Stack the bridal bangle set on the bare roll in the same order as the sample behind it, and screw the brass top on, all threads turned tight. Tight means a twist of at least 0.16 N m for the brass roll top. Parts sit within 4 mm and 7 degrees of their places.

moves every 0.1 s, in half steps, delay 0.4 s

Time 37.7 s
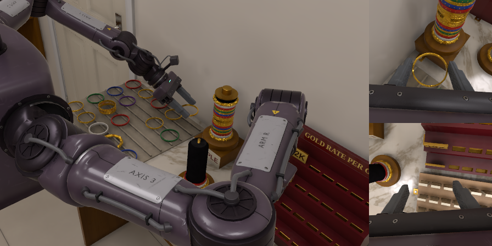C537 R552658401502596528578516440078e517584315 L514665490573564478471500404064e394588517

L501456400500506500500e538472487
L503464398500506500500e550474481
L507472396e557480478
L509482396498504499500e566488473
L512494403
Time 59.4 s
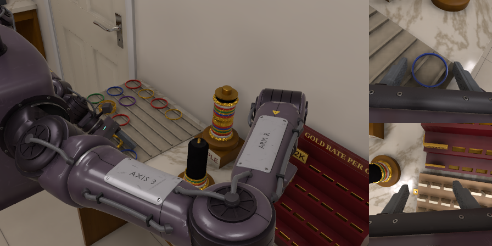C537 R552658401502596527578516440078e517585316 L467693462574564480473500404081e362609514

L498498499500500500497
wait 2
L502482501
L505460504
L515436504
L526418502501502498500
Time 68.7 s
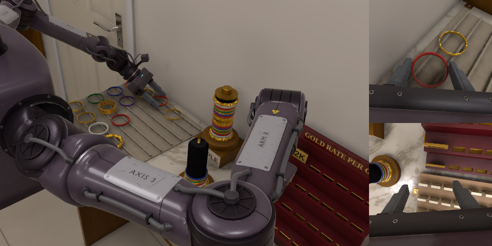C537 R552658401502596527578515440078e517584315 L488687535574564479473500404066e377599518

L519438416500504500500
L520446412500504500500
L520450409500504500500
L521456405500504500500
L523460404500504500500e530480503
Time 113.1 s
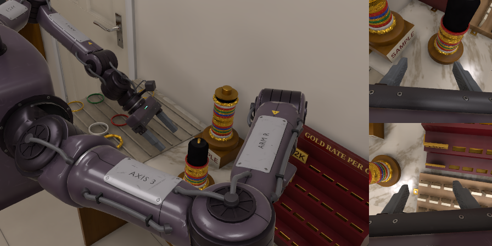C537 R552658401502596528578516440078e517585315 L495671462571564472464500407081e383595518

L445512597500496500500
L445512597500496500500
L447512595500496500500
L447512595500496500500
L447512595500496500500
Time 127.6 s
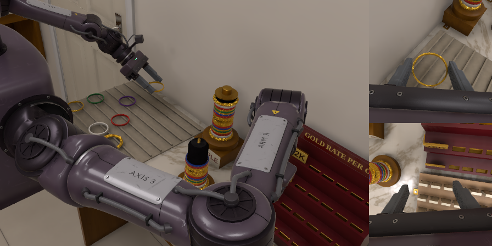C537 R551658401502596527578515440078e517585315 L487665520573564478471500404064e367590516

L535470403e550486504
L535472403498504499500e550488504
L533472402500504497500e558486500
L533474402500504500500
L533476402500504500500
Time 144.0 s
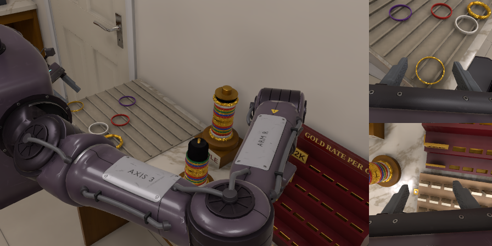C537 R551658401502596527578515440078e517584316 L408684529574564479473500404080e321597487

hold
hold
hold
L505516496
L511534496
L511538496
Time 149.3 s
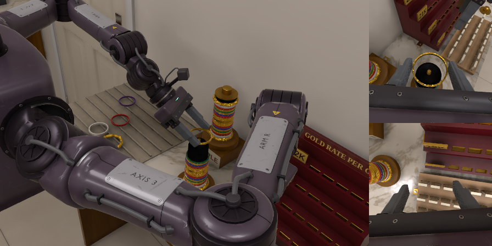C537 R552658401502596528578515440078e517584316 L519648435571564472463500407064e418590509

L496498502
hold
L496496502
hold
L497498500
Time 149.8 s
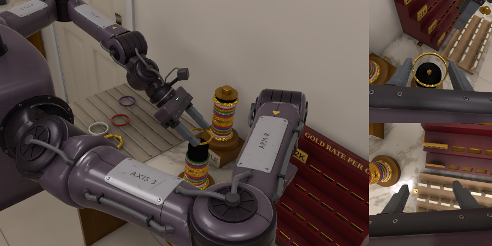C537 R552658400502596528578516440078e517584316 L519648435571564472463500407064e418590509

hold
L497508500
L496520499e504504498
L497536500
L496550502
L496552502
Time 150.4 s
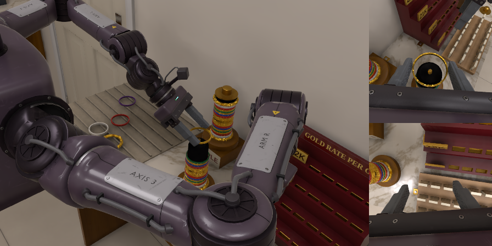C537 R552658401502596528578516440078e517584316 L519648435571564472463500407064e418590509

L497542500
L496530499500500500520
L496512499
L497502500
hold
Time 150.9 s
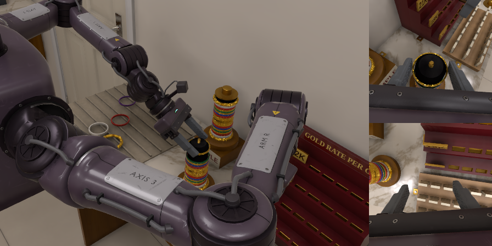C537 R552658401502596528578516440078e517584316 L519659435571564472463500407064e419596509

hold
hold
hold
hold
L477498507
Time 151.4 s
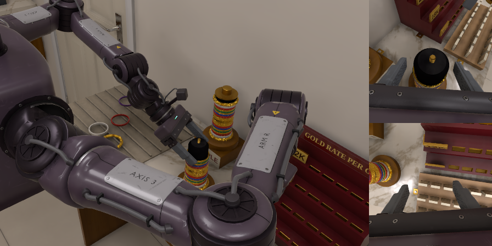C537 R552658401502596528578516440078e517584315 L519662435571564472463500407084e419597509

L457500517
L436504537
L424508553500500500497
L421514566500498500500
L428518573e400498524
L433522577500496500500
L434522578500492500500
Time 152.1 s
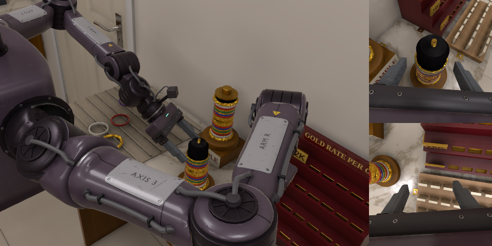C537 R552658400502596528578516440078e517584316 L509663441571564472463500407084e405597515

L433524580500492500500
L435522581500492500500
L435524581500490500500
L436524580500490500500
L438526581500490500500
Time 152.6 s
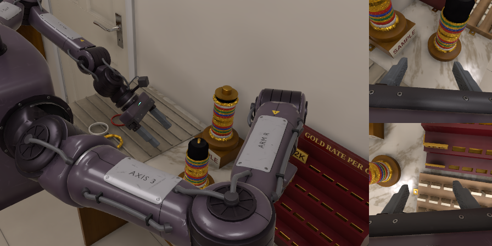C537 R552658401502596528578516440078e517584315 L490669462573564475468500405081e376598518

L436526582500490500500
L436526582500492500500
L438526581500492500500
L437526578
L441524573500496500500
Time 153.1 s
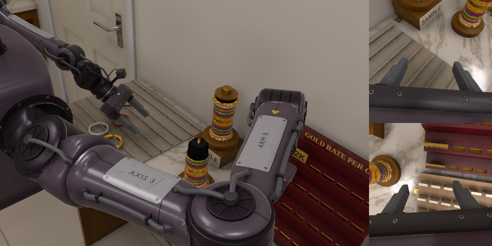C537 R551658401502596528578516440078e517584316 L472676484575564482476500403081e351599511

L453520557
L466514537
L483506519
hold
hold
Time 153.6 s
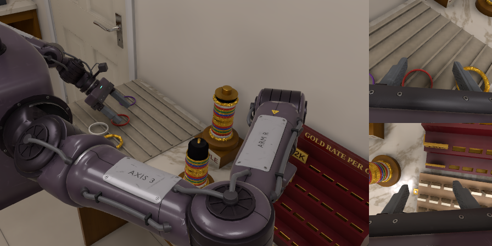C537 R551658401502596527578515440078e517584316 L456683506576564486482500402081e338599504

hold
hold
hold
L500498497
hold
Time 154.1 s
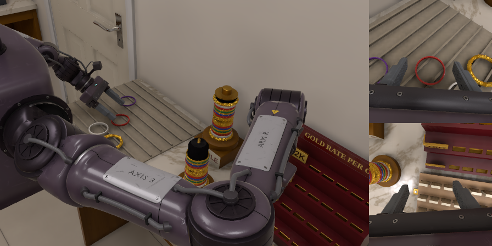C537 R552658401502596527578515440078e517584316 L453684510576564486482500402081e338598503

L500500497
hold
hold
L504516498
L510532497
L510538497
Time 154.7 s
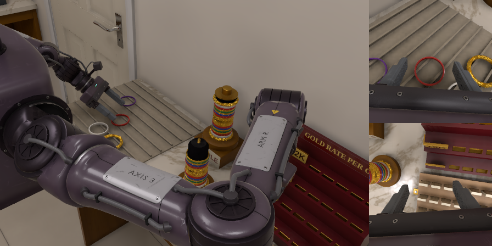C537 R551658401502596527578515440078e517584316 L453684509576564486482500402081e338598503

L505536496500500500483e530504520
L501522498
L500506500
hold
hold
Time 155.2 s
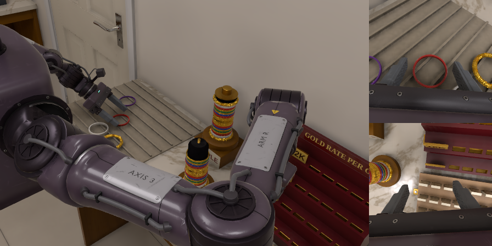C537 R552658401502596527578515440078e517584316 L455692509575564486482500402081e344600507

L498498499
L500498500500500500497
hold
hold
hold
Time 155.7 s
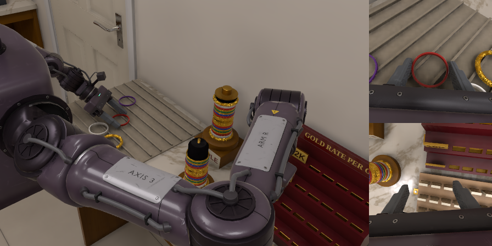C537 R551658401502596528578515440078e517584316 L455693509576564486482500402066e344600508

hold
hold
L500478497
L502454494
L511430483
L522414472
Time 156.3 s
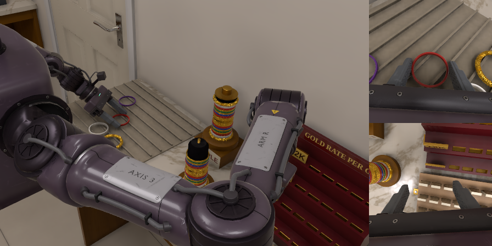C537 R551658401502596527578515440078e517584316 L455693509575564486482500402066e344600508

L535410458502502501500
L543416447500504500500
L550426438500506500500
L557436433500508500500
L561444428500508500500
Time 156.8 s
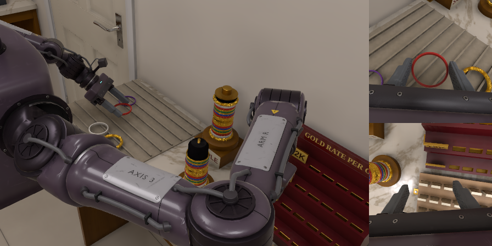C537 R551658401502596527578515440078e517584316 L460674503575564486481500402065e339598504

L560448425500508500500
Re502498504 L561454424500508500500e584480535
L564458420500508500500e598474533
L564464420500508500500e607478525
L567470420498508499500e611480517
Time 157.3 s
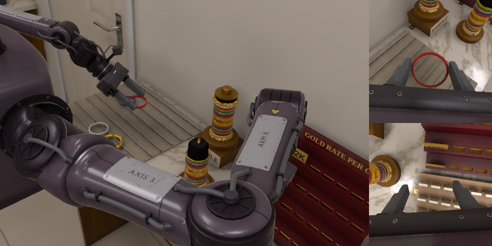C537 R552658401502596527578515440078e517584316 L476657485574565481475500403065e352596512

L567474420498508499500
L566476417501508498500
L565484419501506498500
L567486420500506500500
L567492420e610492472
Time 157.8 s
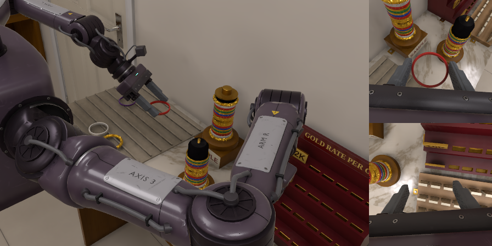C537 R552658401502596528578515440078e517584316 L495648463572564475468500405065e381589518

L563502422500502497500e604496464
L548508438500502497500e578502467
L531512460
L513506483
hold
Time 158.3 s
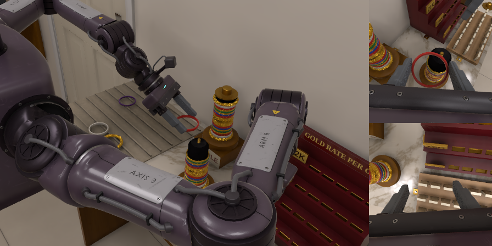C537 R552658400502596528578516440078e517584316 L515646441571564472463500407065e411587512

hold
hold
hold
hold
hold
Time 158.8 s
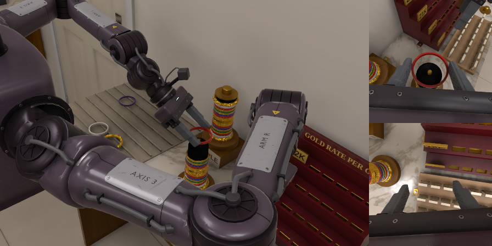C537 R551658401502596527578515440078e517584316 L519647435571564472463500407065e418588509

L494500501
hold
L496498502
hold
hold
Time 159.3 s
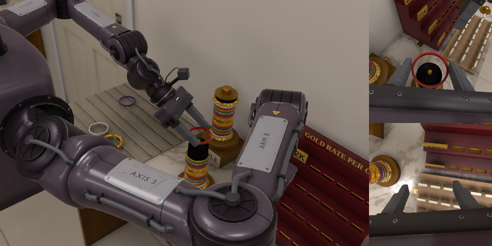C537 R552658400502596528578516440078e517584316 L519648435571564472463500407065e418588509

L497512500
L497528500
L497542500
L497548500
L497542500
L496532499500500500519
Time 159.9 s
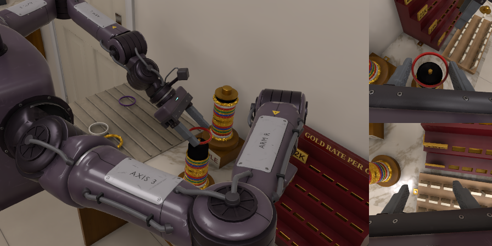C537 R552658400502596528578516440078e517584316 L519650435571564472463500407065e418590509

L496518499
L496506502
L496500502
hold
hold
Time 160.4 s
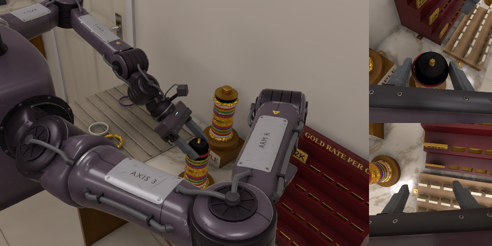C537 R552658401502596528578516440078e517584316 L519661435571564472463500407065e419595508

hold
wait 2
L478498508
L454498517
L428500531
L413502544e417490535
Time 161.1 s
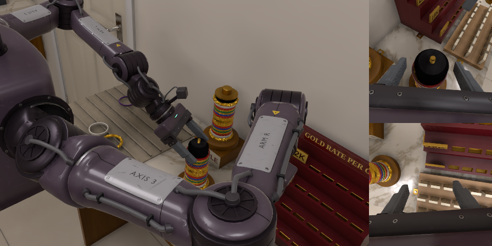C537 R552658401502596528578516440078e517584316 L519661435571564472463500407084e419596509

L414508560e402494533
L421516570500498500500e392506525
L424522575e387510516
L429524576500496500500e388508507
L427526575500494500500
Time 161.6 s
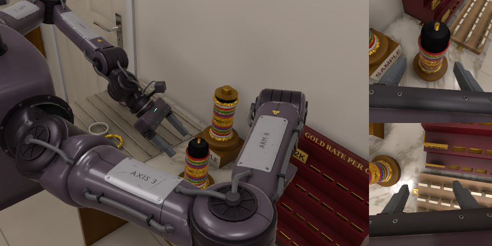C537 R551658401502596528578516440078e517584316 L501662446571564472463500407084e399594516

L424526575
L421526573500496500500
L421526570500494500500
L419528566500494500500
L417528565500494500500
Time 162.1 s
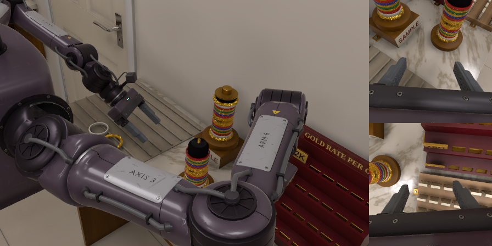C537 R552658401502596528578516440078e517584316 L480669467572564474466500406084e367597516

L414530560
L412530556500496500500
L411532550
L413530544e446500446
L428524531e459500458
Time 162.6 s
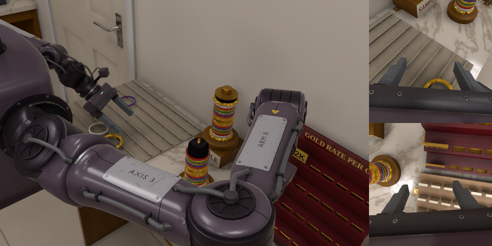C537 R551658401502596528578516440078e517584316 L458677485574564478471500404084e339598504

L451514518e475500470
L473508509
hold
hold
hold
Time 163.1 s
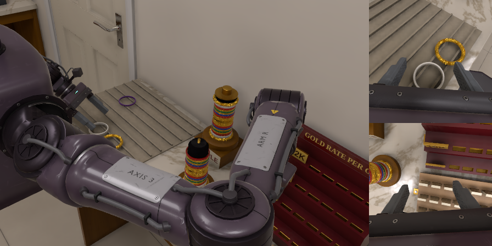C537 R551658401502596527578515440078e517584316 L437684495574564479473500404084e324597491

hold
hold
hold
L500500497
hold
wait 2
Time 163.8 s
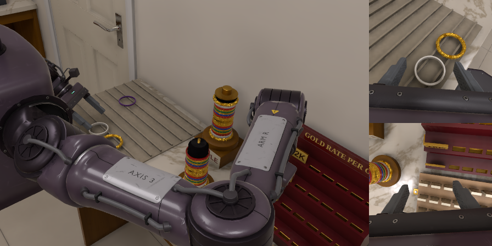C537 R551658401502596527578515440078e517584316 L436684496574564479473500404084e324597490

L505516496
L511532496
L510538497e533498538
L505534496500498500480e530498533
L500522497e518500519
L497508498500500500500
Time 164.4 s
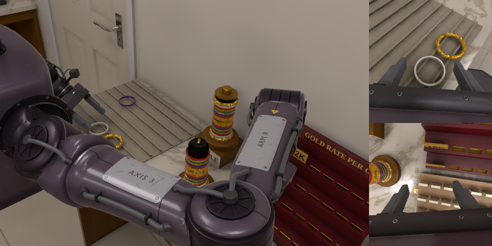C537 R551658401502596528578515440078e517584316 L437687495574564479472500404084e327598494

hold
hold
L500498500
hold
hold
